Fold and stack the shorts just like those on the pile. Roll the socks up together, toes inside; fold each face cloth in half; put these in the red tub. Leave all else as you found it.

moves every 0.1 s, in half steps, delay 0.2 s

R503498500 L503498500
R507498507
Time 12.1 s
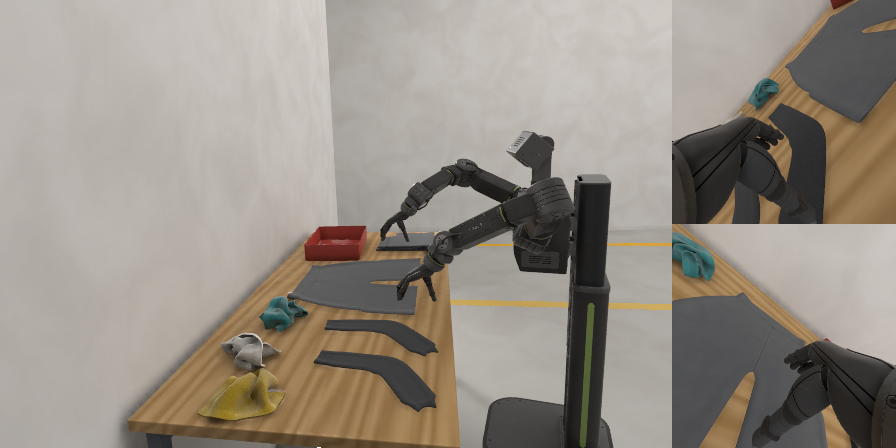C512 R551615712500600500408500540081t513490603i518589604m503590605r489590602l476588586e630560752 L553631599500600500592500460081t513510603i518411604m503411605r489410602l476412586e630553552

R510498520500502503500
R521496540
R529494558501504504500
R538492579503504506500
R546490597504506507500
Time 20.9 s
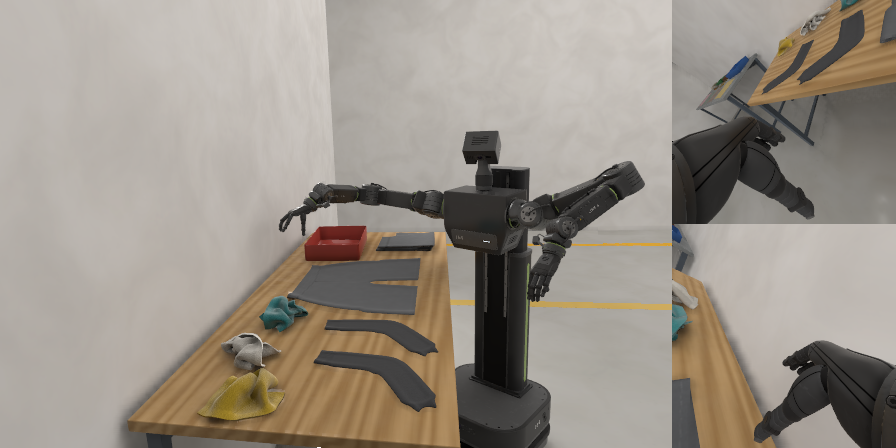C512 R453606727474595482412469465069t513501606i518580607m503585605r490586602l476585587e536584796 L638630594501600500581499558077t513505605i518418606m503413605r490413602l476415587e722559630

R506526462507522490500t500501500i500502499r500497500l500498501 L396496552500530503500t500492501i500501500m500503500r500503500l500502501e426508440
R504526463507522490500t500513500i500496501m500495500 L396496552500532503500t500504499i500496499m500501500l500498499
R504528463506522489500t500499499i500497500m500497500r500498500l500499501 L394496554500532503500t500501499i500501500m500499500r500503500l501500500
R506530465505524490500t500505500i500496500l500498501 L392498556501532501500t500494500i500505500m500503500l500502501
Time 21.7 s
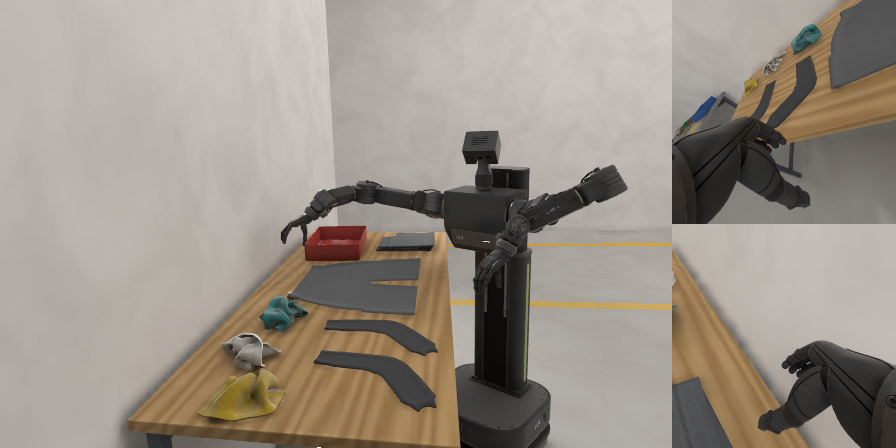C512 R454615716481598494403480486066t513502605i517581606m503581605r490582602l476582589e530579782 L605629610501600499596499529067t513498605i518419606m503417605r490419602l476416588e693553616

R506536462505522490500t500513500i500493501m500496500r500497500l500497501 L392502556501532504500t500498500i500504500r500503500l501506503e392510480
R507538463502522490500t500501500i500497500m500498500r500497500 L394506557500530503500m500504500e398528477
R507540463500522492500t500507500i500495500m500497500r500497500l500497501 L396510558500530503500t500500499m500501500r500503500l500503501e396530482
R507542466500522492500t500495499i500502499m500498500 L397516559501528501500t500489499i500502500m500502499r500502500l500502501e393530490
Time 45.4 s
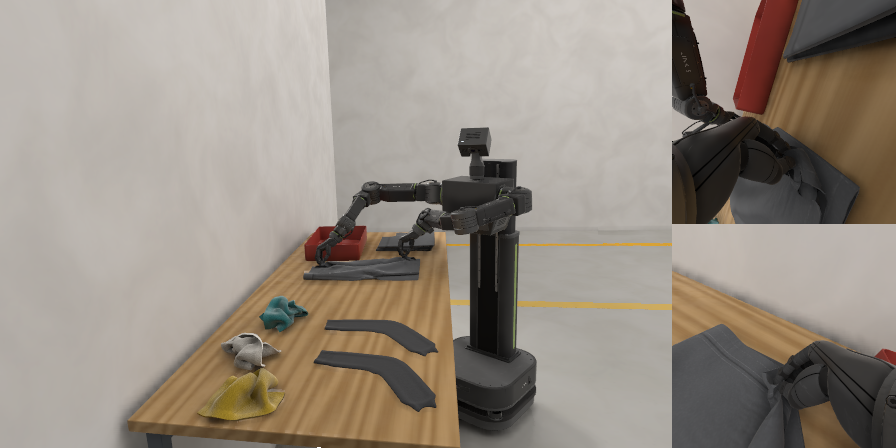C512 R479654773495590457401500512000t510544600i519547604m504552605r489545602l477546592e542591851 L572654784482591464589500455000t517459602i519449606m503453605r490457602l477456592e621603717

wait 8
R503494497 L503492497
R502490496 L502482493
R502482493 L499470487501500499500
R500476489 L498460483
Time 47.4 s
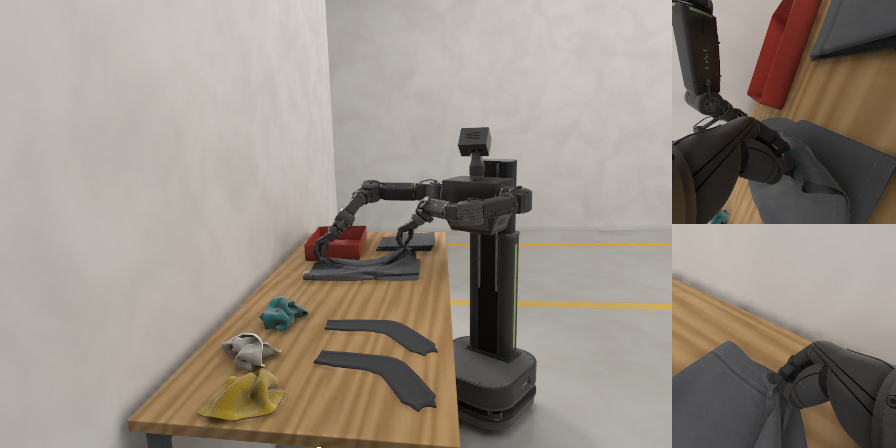C512 R478645768495590456401500512000t510544600i519547604m504552605r489545602l477546592e542588848 L570637775484593467590500456000t517459602i519449606m503453605r490457602l477456592e626588708

R496458472 L492438450e535434473
R497458470499498501500 L491438449e535452473
R496458469 L491440449503498500500e534470472
R494456467497496500500 L491442446503498500500e535476470
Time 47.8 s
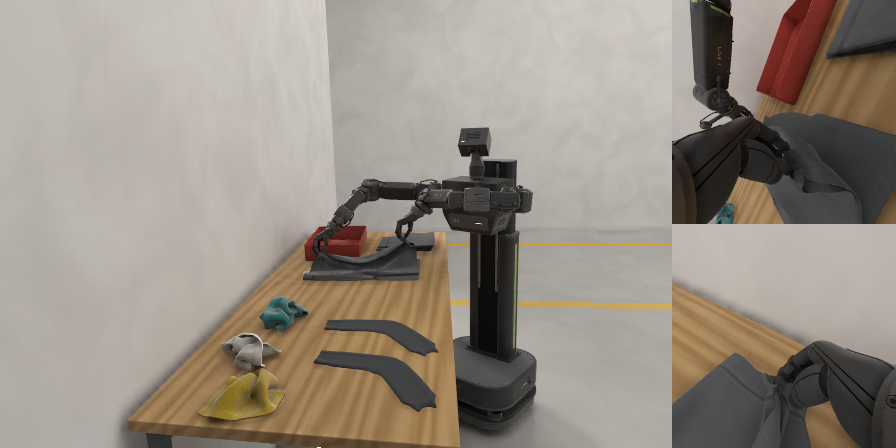C512 R477639763495590456401500512000t510544600i519547604m504552605r489545602l477546592e541586844 L568628767486594469590500457000t517459602i519449606m503453605r490457602l477456592e632576703

R496456466 L492444444
R496458466497496500500 L491446443501498499500
R497460465 L490448442
R494462464497498503500 L490450439501498499500
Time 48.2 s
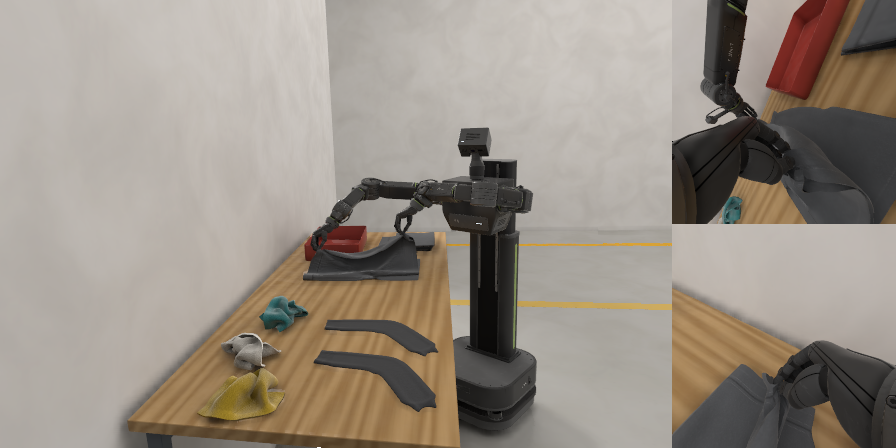C512 R476632758496589455400500510000t510544600i519547604m504552605r489545602l477546592e540584840 L566619759486594470591500458000t517459602i519449606m503453605r490457602l477456592e637573699

R495466462 L490454436
R495468462499498501500 L490458433503496500500
R496476460499496501500t508524484 L490464433
R496482460497496500500 L487468430
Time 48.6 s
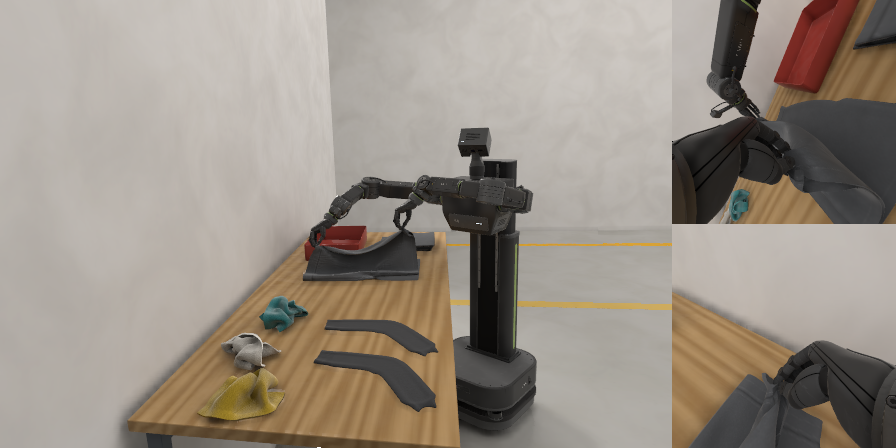C512 R475627752496589454400500509000t510544600i519547604m504552605r489545602l477546592e540582835 L564612749487595471591500458000t517459602i519449606m503453605r490457602l477456592e642571695

R495490459496494501500 L487474427503496500500
R495494459496494501500r500499500 L488478424504496499500
R495498459496492501500 L488482424504496499500e522506483
R496500460496492501500 L489484426506496497500e519506485
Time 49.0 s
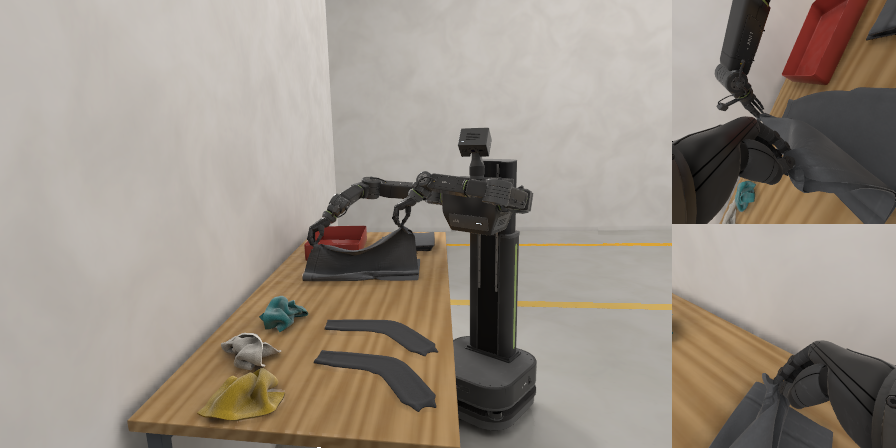C512 R474625746497588453400500506000t510544600i519547604m504552606r489545602l477546592e540582829 L562607738488595472592500460000t517459602i519449606m503453605r490457602l477456592e646572692

R497502465496494501500 L489488432e516506488
R498502469496494501500 L490490439504496499500
R498502474 L492494450
R501502480499496501500 L495496462
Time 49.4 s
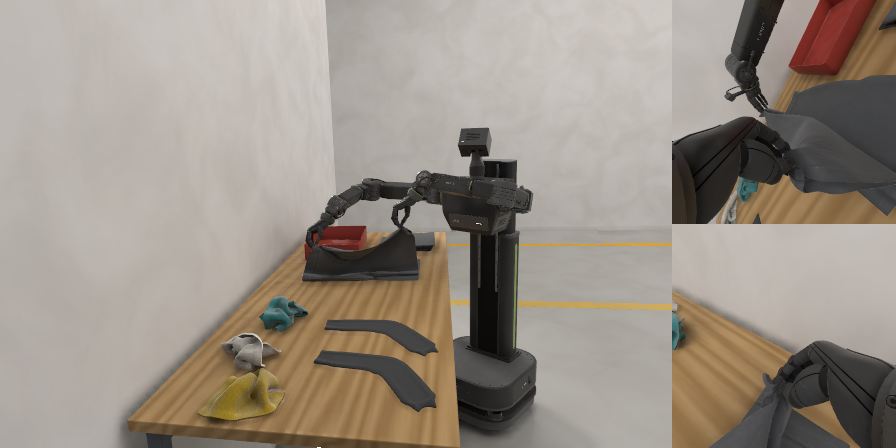C512 R473625740499587451400500502000t510544600i519547604m504552606r489545602l477546592e540583824 L560605727490596475592500462000t517459602i519449606m503453605r490457602l477456592e649573690

L498498477
hold
R503498497 L503498497500500500500
hold
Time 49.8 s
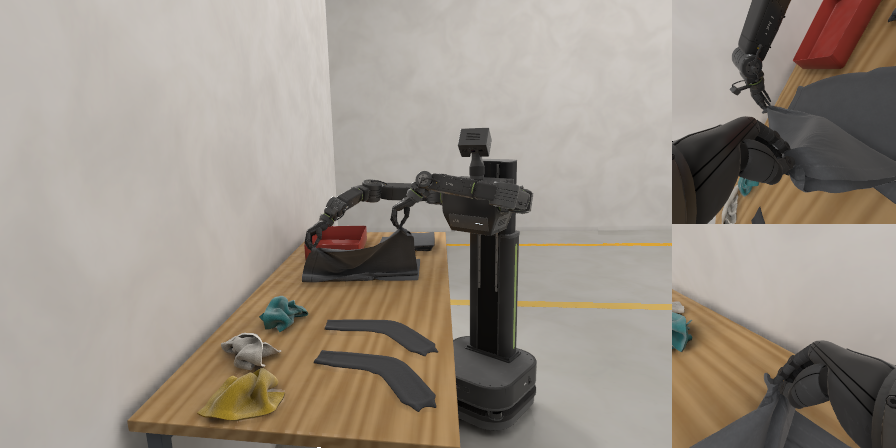C512 R472626737500587450400499500000t510544600i519547604m504552606r489545602l477546592e540584821 L558604721490596476593500463000t517459602i519449606m503453605r490457602l477456592e650574689

hold
hold
hold
hold
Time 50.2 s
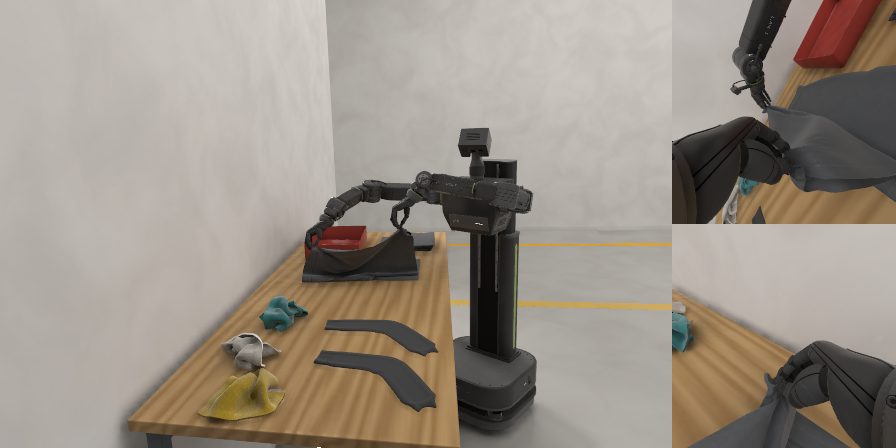C512 R472626736500587450400499500000t510544600i519547604m504552606r489545602l477546592e540584821 L558604721490596476593500463000t517459602i519449606m503453605r490457602l477456592e650574689

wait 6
R504496502 L503494497
R503494500 L502490493
R504490499499500499500 L500484489
R504488499 L499478487
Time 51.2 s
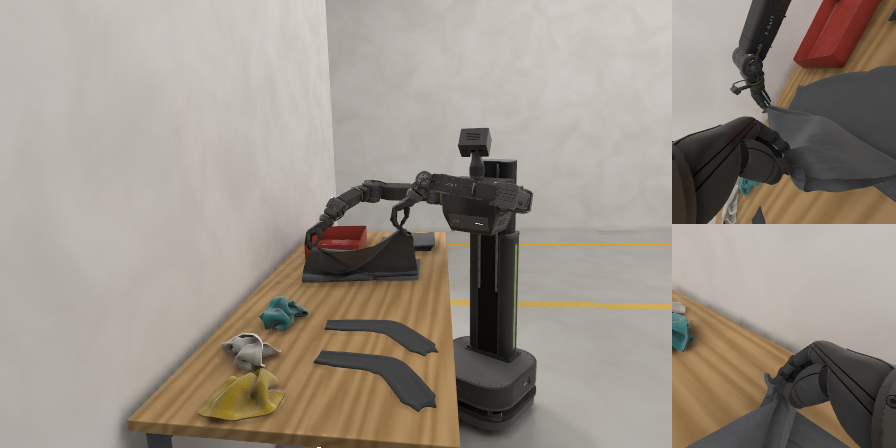C512 R472626736499587450400499500000t510544600i519547604m504552606r489545602l477546592e540584821 L558604721490596476593500463000t517459602i519449606m503453605r490457602l477456592e650573689

R506486497 L499472484
R504484499 L497468481
R506484497 L497468481
R504486499 L498470483501500499500
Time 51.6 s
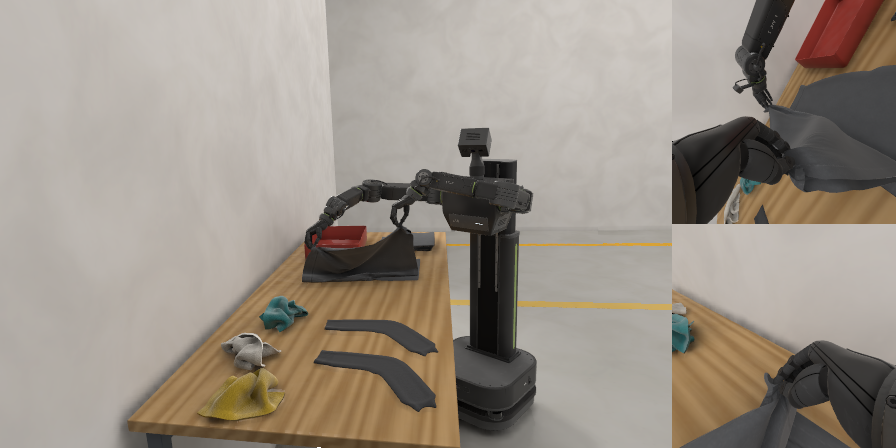C512 R472624736500586450400500500000t510544600i519547604m504552606r489545602l477546592e540583821 L558601719490597476593500463000t517459602i519449606m503453605r490457602l477456592e650572689

R504488499 L499476484
R504490499501498499500 L500480489
hold
L502492496
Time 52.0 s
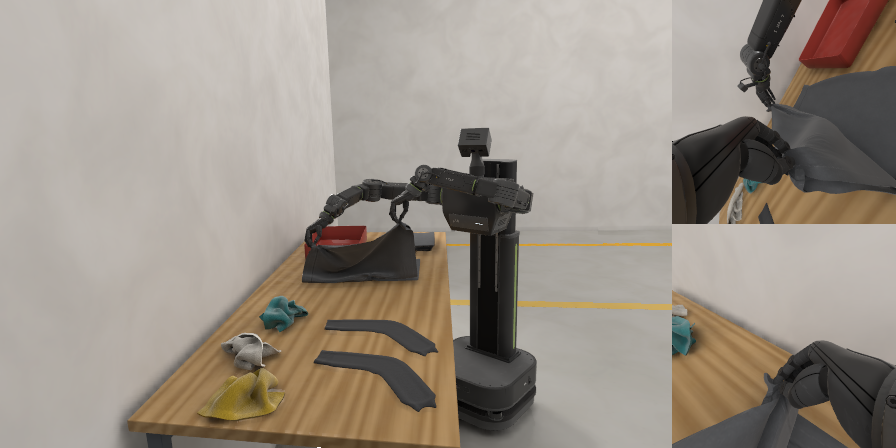C512 R472622736500586450400500500000t510544600i519547604m504552606r489545602l477546592e540583820 L557597716491597476593500463000t517459602i519449606m503453605r490457602l477456592e649571690

hold
hold
hold
hold
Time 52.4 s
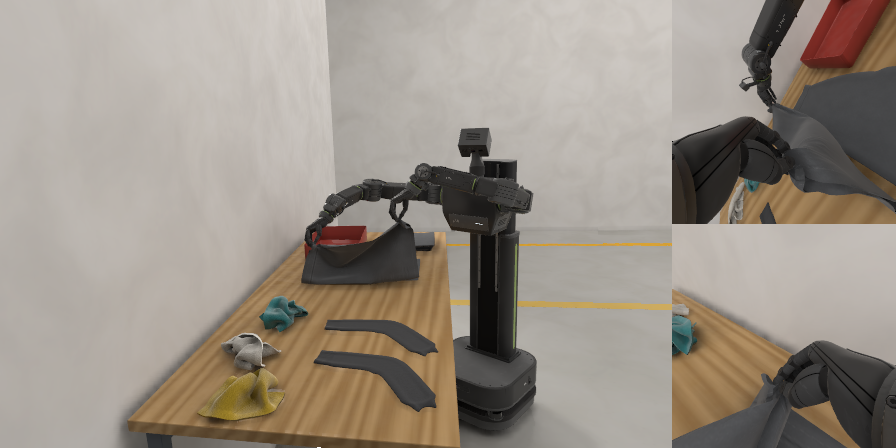C512 R472622736501587450400501499000t510544600i519547604m504552606r489545602l477546592e540583820 L557596715491597476593500463000t517459602i519449606m503453605r490457602l477456592e649571690

hold
hold
hold
hold
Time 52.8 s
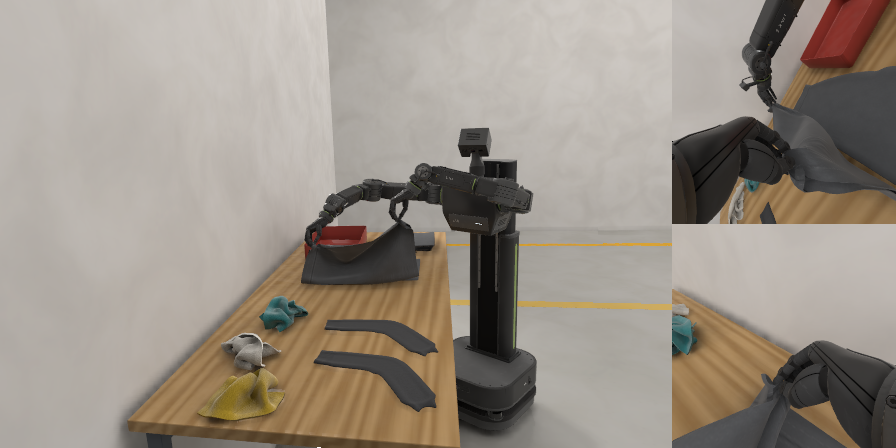C512 R472622736501587450400501499000t510544600i519547604m504552606r489545602l477546592e540583820 L557596715491597476593500463000t517459602i519449606m503453605r490457602l477456592e649571690

hold
hold
hold
hold
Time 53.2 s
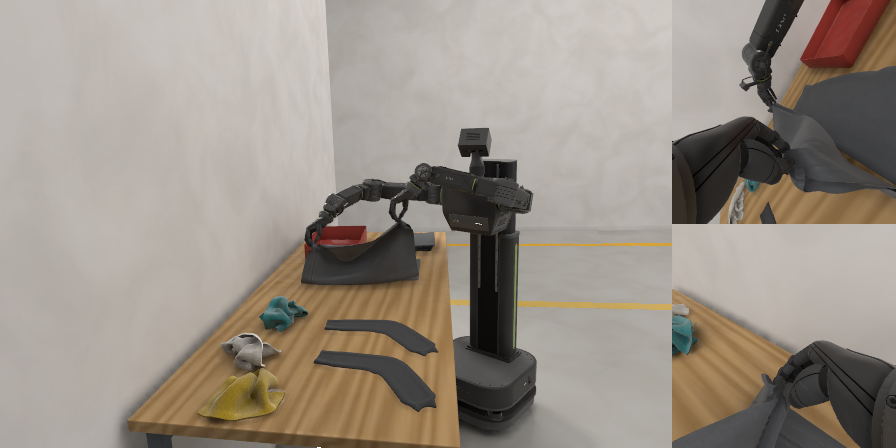C512 R472622736501587450400501499000t510544600i519547604m504552606r489545602l477546592e540583820 L557596715491597476593500463000t517459602i519449606m503453605r490457602l477456592e649571690

hold
R504498502 L507500507
R505500506499502501500 L508504514499500501500
R505502509 L510508526
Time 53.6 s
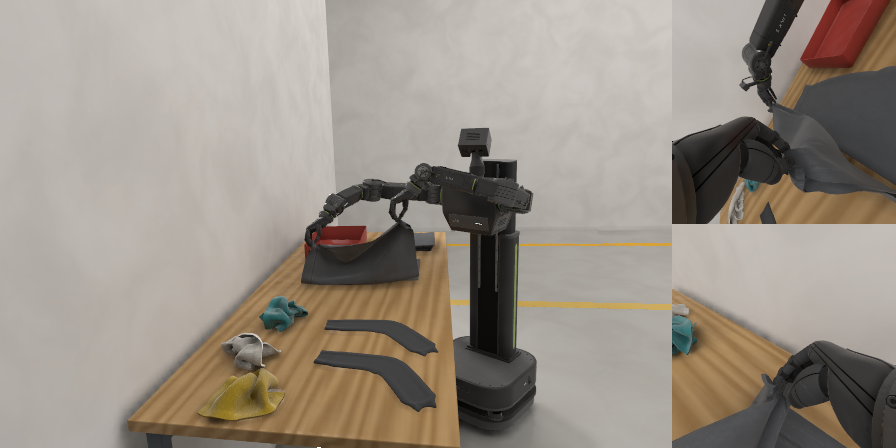C512 R472622736501587450400501499000t510544600i519547604m504552606r489545602l477546592e540583820 L557596715491597476593500463000t517459602i519449606m503453605r490457602l477456592e649571690

R505504514 L511514536499502501500
R506508519500502503500 L515518546499502501500
R508512523 L516524553497502503500e497498503
R509514527501504501500 L517526557
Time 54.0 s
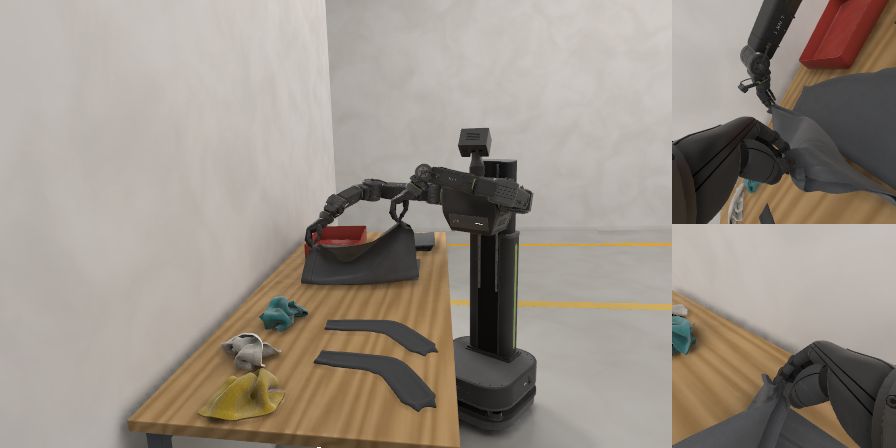C512 R473623737500586450400500500000t510544600i519547604m504552606r489545602l477546592e540583822 L558597719490596475593500463000t517459602i519449606m503453605r490457602l477456592e649571690

R509514530500504500500 L516528559497502503500
R510516532 L517530560
R510518534 L516532559499502501500
R513520537500502500500 L516532559499502501500
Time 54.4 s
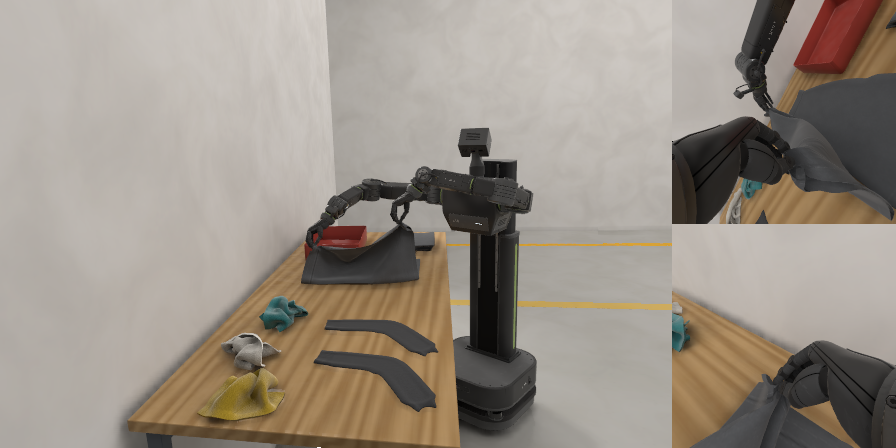C512 R473625741499586450400500502000t510544600i519547604m504552606r489545602l477546592e540583827 L559602728489596474592500462000t517459602i519449606m503453605r490457602l477456592e648571691

R513520540 L516532559499502501500
R511522541500504500500 L516534559499502501500
R511522539 L517536557499502501500
R510524537500504500500 L516538556499502501500
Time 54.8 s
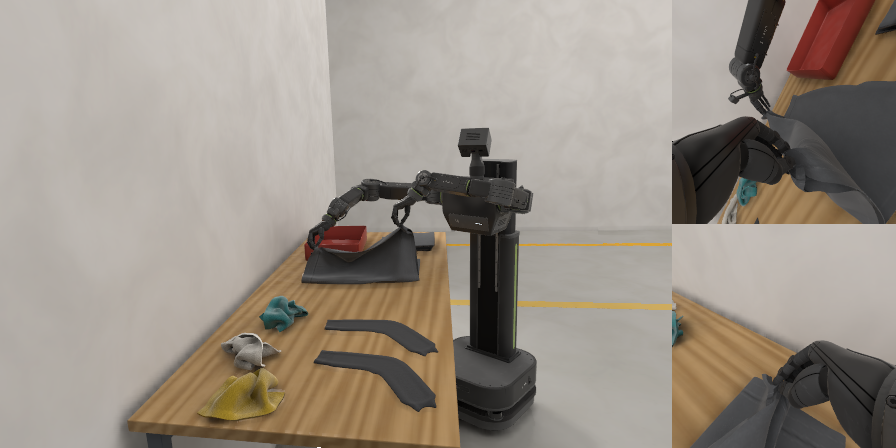C512 R474629747498586450400500503000t510544600i519547604m504552606r489545602l477546592e540585834 L561607737488596473592501461000t517459602i519449606m503453605r490457602l477456592e646572692

R510524534 L515538554499502501500
R510524532 L515540554496502501500e475504517
R509524530500502500500 L515540552496502501500
R509524527500502500500 L515542552496502501500
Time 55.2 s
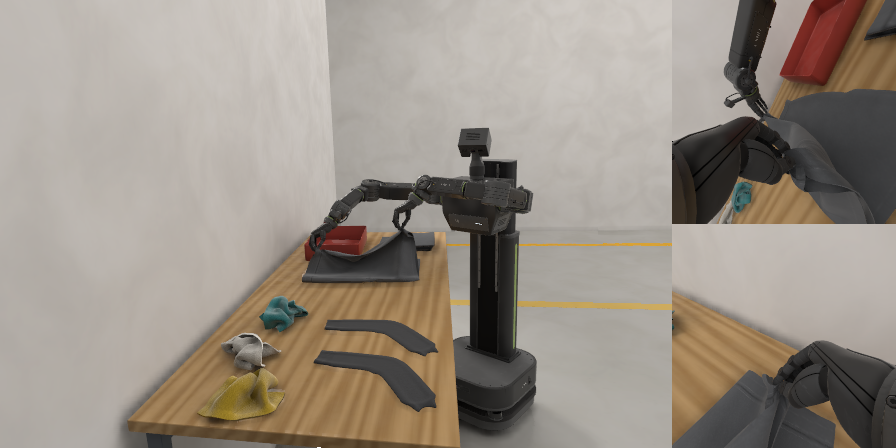C512 R475633753497586450400500505000t510544600i519547604m504552606r489545602l477546592e540586839 L563613746487595472592501460000t517459602i519449606m503453605r490457602l477456592e642573694

R507526526 L515544552496504501500
R506526524500502500500 L514546550494504503500
R506526524500504500500 L515546549
R506526524 L514548547496502504500
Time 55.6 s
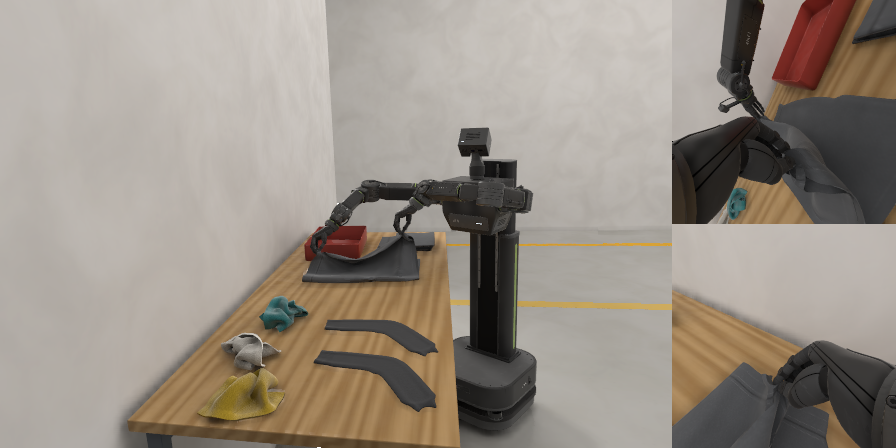C512 R476637757497586450400500506000t510544600i519547604m504552606r489545602l477546592e540588842 L565620754486594470591500459000t517459602i519449606m503453605r490457602l477456592e638574698

R508528523 L514550544497502503500
R506528521500502500500 L513552540497504503500
R506528519500504500500 L513554537496504501500
R506528516e500504503 L511556533496502501500e474524524
